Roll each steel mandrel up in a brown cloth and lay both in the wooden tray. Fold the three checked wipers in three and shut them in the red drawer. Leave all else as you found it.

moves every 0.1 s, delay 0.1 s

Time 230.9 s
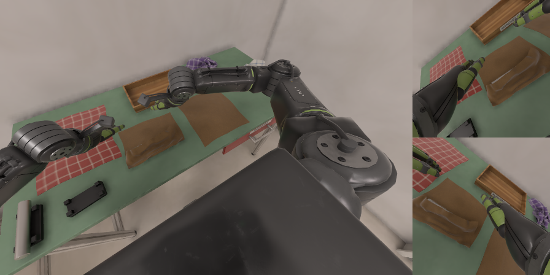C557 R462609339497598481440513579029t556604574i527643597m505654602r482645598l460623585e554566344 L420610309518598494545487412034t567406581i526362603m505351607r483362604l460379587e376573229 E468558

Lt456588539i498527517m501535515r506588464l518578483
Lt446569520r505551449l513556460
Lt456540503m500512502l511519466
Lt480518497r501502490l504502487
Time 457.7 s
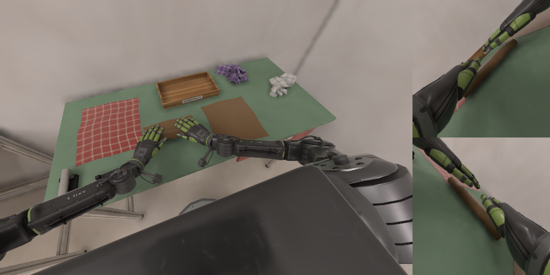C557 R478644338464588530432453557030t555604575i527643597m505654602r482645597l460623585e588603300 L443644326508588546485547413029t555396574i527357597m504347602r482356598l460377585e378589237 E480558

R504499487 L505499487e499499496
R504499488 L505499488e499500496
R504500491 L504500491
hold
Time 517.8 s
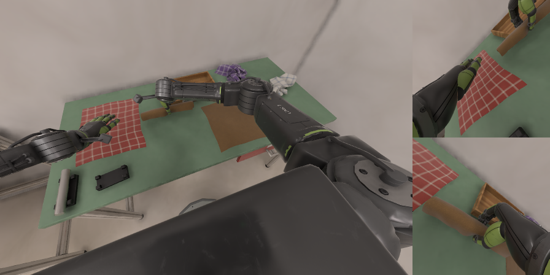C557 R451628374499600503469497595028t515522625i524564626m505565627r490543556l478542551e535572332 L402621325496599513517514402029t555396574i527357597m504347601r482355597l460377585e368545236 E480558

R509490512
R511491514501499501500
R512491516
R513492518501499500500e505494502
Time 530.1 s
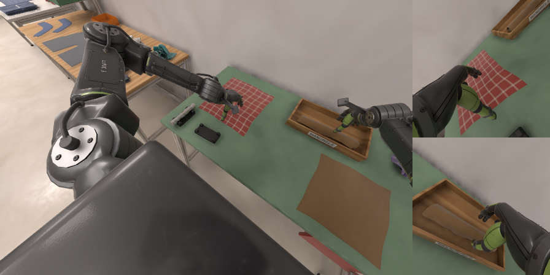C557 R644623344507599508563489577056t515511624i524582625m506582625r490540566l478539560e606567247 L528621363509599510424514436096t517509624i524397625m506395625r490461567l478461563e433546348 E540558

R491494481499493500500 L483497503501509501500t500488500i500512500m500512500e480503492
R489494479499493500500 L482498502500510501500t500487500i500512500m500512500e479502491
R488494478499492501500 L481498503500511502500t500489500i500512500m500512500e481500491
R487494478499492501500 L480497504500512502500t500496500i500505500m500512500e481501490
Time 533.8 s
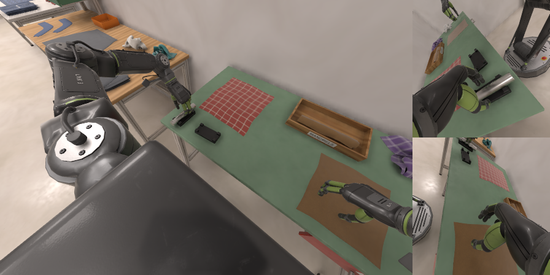C557 R596620265500600500462500593056t515511624i524582625m506582625r490540566l478539560e614557169 L468631375500600500423500564044t515483624i524424625m506424625r490460566l479461559e413552338 E540558

L501506500
L501507500
L501507499
L501507499e505499504
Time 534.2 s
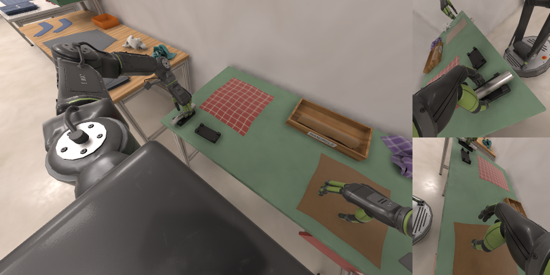C557 R596620265500600500462500593056t515511624i524582625m506582625r490540566l478539560e614557169 L469635376500600500423500564044t515483624i524424625m506424625r490460566l479461559e415553339 E540558

L500506500
L500505500
L500505499
hold
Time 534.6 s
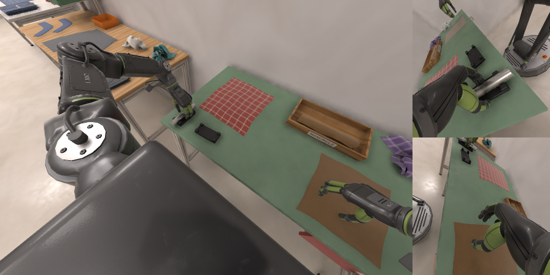C557 R596619265500600500462500593056t515511624i524582625m506582625r490540566l478539560e614557169 L469638376500600500423500564044t515483624i524424625m506424625r490460566l479461559e416553340 E540558

hold
Lt500495500i500504500m500504500
L500500499
Lt500495500i500504500m500504500
R499499499 Lt500496500i500505500m500504500
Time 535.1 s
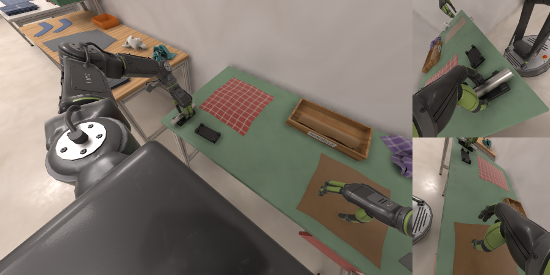C557 R596619265500600500462500593056t515511624i524582625m506582625r490540566l478539560e614557169 L469638376500600500423500564040t515481624i524425625m506426625r490460566l479461559e417553341 E540558

L499500499t500496500m500504500
Lt500496500i500505500m500504500
Lt500496500i500505500m500504500
Lt500495500i500505500m500499500
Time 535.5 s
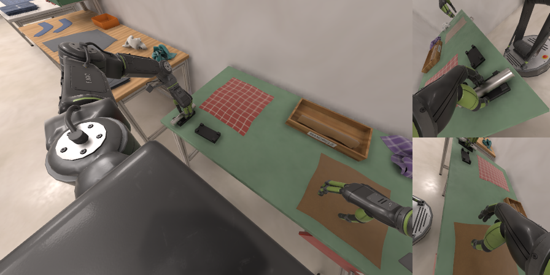C557 R596619265500600500462500593056t515511624i524582625m506582625r490540566l478539560e614557169 L469638376500600500423500564030t515476625i524430625m506431625r490460566l479461559e417553341 E540558

Lt500495500i499500500
Lt500494500
Lt500494499
Lt500493499
Li500501500
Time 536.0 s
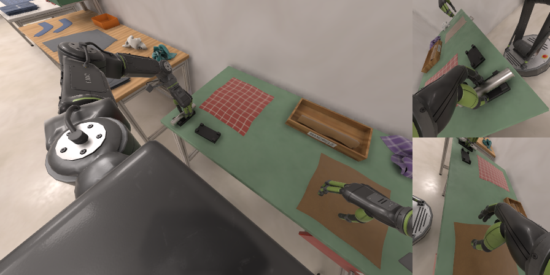C557 R596619265500600500462500593056t515511624i524582625m506582625r490540566l478539560e614557169 L469638376500600500423500564026t515471625i523430626m506430625r490460566l479461559e417553341 E540558

Li500503499m500502499
Lt501485495i499509498m500508498r500499498l500499498
Lt503474490i499514496m500512496r500500497l500500497
Lt503472488i498515495m500513495r500500497l501500497
Li498516495m499513495r500500497l501500498
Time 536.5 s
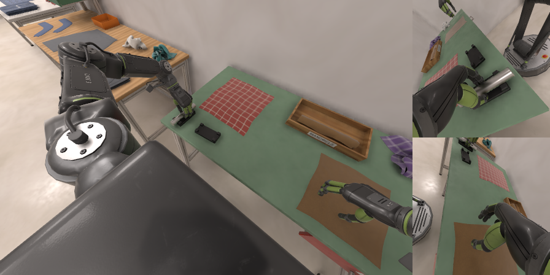C557 R596619265500600500462500593056t515511624i524582625m506582625r490540566l478539560e614557169 L469638376500600500423500564021t515468624i524432625m506432625r490460563l479461557e417553341 E540558

L500499498i498515496r500500497l501499498
Lr500500497l500500498
L500499498t503473489r500499497l500500498
hold
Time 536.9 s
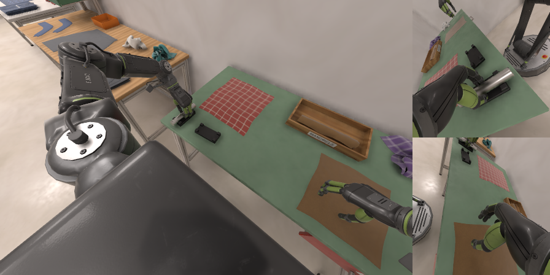C557 R596619264500600500462500593056t515511624i524582625m506582625r490540566l478539560e614557169 L469638376500600500423500564020t515467624i523432625m506432625r490460560l479460554e417553341 E540558

Lr500499498l500499498
hold
hold
Lr500499499l500499499
hold
hold
Lr499499499l500499499
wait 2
L500498498
L500496498
L500494499
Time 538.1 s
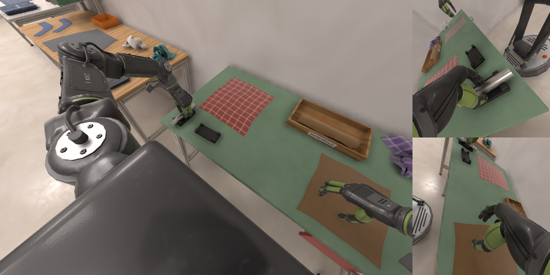C557 R596619264500600500462500593056t515511624i524582625m506582625r490540566l478539560e614557169 L469638376500600500423500564020t515468624i523432625m506432625r490458556l478458551e417553340 E540558

L500492499
L501490499
L501489499
L501489499
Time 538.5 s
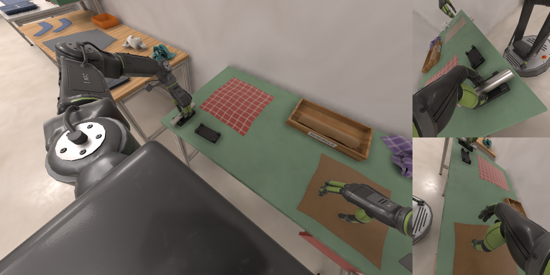C557 R596619264500600500462500593056t515511624i524582625m506582625r490540566l478539560e614557168 L469637375500600500423500564020t515467624i523432625m506432625r489458556l478458551e416552340 E540558

L501487499
L501488499
L500490499
L500492498
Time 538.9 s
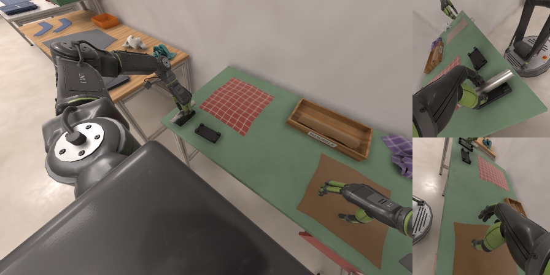C557 R596619264500600500462500593056t515511624i524582625m506582625r490540566l478540560e614557168 L469634376500600500423500564020t515467624i523432625m506432625r489458556l478458551e415552339 E540558

L501492498
hold
hold
hold
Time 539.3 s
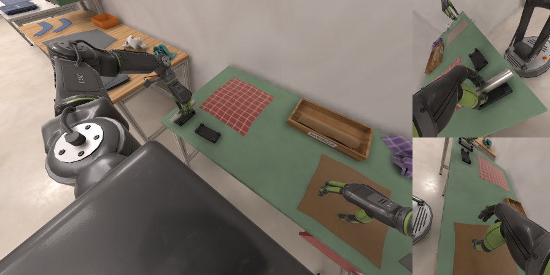C557 R596619264500600500462500593056t515511624i524582625m506582625r490540566l478539560e614557168 L469632375500600500423500564020t515467624i523432625m506432625r489458556l478458551e414551339 E540558

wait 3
L501496498
hold
L500496498
hold
L501495498
L506492495500497500500
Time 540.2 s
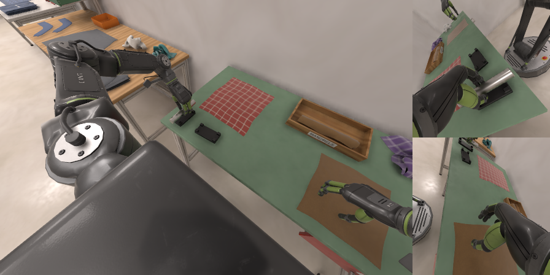C557 R596619264500600500462500593056t515511624i524582625m506582625r490540566l478539560e614557168 L469632375500600500423500564020t515467624i523432625m506432625r489458556l478458551e414551339 E540558

L512489491500495500500
L516487489500494500500
L517487488500493500500
L518489488500492499500
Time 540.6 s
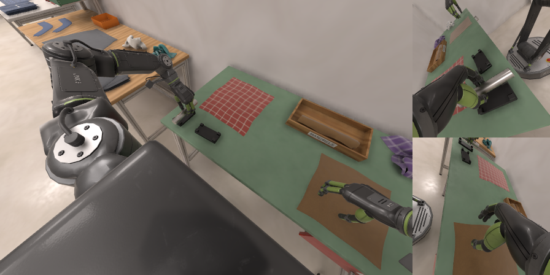C557 R596619264500600500462500593056t515511624i524582625m506582625r490540566l478539560e614557168 L473630373500600500420500560020t515467624i523432625m506432625r489458556l478458551e412551337 E540558

L519492487500492499500
L520494487500491500500
L522494486500490500500
L523494485500489500500
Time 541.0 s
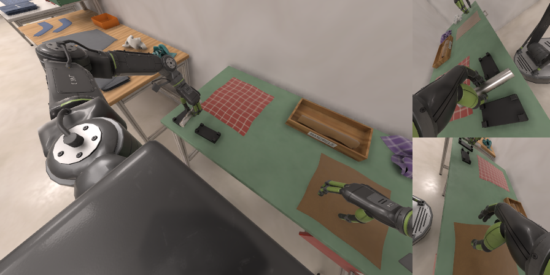C557 R596619264500600500462500593056t515511624i524582625m506582625r490540566l478540560e614557169 L480627368500600500413500550020t515467624i523432625m506432625r489458556l478458551e410551336 E540558

L524495485500489500500
L525495485500488499500
L525495484500488499500
L525495483500488499500
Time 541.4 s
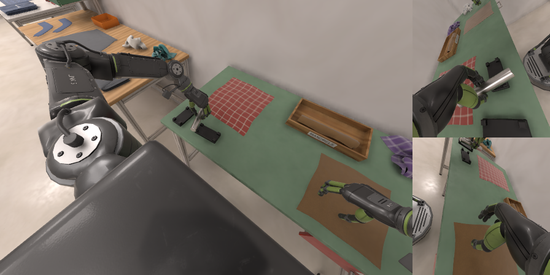C557 R596619264500600500462500593056t515511624i524582625m506582625r490540566l478540560e614557169 L490627363500600500406500535020t515467624i523432625m506432625r489458556l478458551e410550336 E540558

L526495483500488500500e507496506
Re501498501 L526496483500487500500e511494508
L526496483500487500500
L526496482500487500500
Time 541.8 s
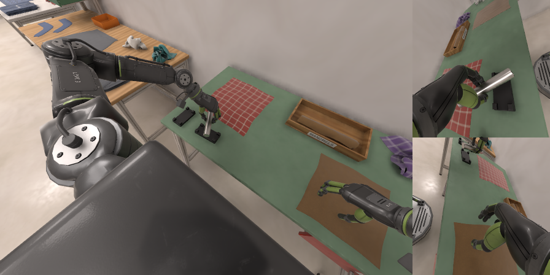C557 R596620264500600500462500593056t515511624i524582625m506582625r490540566l478539560e614557169 L503627355500600500401500515020t515467624i523432625m506432625r489458556l478458551e414549339 E540558

R500498499500500500500 L526495481500486499500e513500509
L526496480500486499500e517504511
L525496480499486500500e520504512
L525495480500486500500e522502512
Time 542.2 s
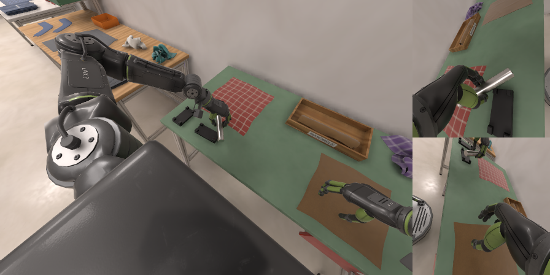C557 R596619264500600500462500593056t515511624i524582625m506582625r490540566l478540560e614556169 L514626347500600500400500495020t515467624i523432625m506432625r489458556l478458551e420549343 E540558

R499500498 L523496480500486500500
L523496479500487499500
L523496480500487499500
L523497480500487499500
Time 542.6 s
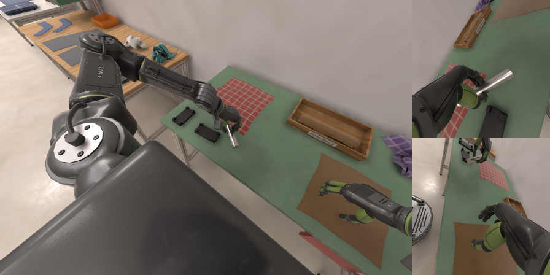C557 R596619264500600500462500593056t515511624i524582625m506582625r490540566l478539560e614556169 L525626339500600500403500475020t515467624i523432625m506432625r489458556l478458551e430551347 E540558

L523497480500487499500
L522498480500487500500i498516495r500499500
L521498480500488500500
L520497481500488500500
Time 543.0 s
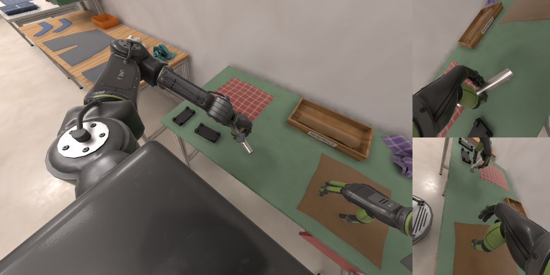C557 R596619264500600500462500593056t515511624i524582625m506582625r490540566l478539560e614556169 L535626330500600500410500457020t515467624i523432625m506432625r490457556l478458551e445556351 E540558

L520497482500488500500
L519498482501489500500
L518498482501490500500e540508496
L517498484500490499500e537506494
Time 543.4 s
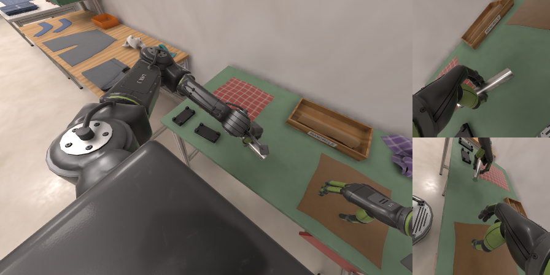C557 R596619264500600500462500593056t515511624i524582625m506582625r490540566l478540560e614556169 L544626322500600500419500442020t515467624i523432625m506432625r490457556l478458551e461561352 E540558

L516497484500490499500e534507493
L514498485500491500500e532507492
L514497486500492500500e529508491
L512498487500492500500e526507491
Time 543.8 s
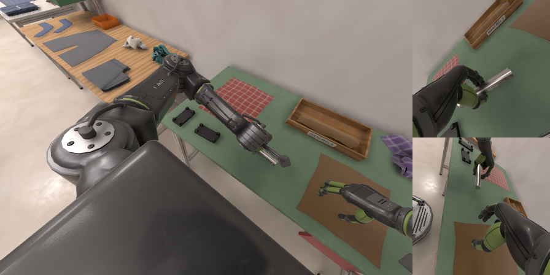C557 R596620264500600500462500593056t515511624i524582625m506582625r490540566l478539560e613556169 L551627315500600500428500430020t515467624i523432625m506432625r490457556l478458551e476565349 E540558

L510498488500493500500e523506491
L506497493e514501495
L501497497500499499500e505500498
Le500499500
